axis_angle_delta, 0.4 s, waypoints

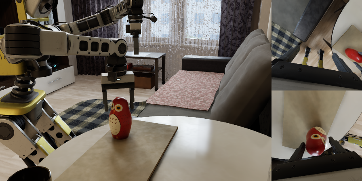R 410 -282 129, 0 0 -100, -99 -14 0, 79. L 472 40 278, 0 0 -100, 0 -100 0, 110. Base. Camera 490 -1098 458, -2 95 -31, 100 1 -3

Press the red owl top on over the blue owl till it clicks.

right position: 0.0 0.0 0.6; rotation: -0.18 0.48 -0.86 0.1; gripper: 8.7
left position: 0.0 0.0 0.0
base: 0.0 0.0 0.0
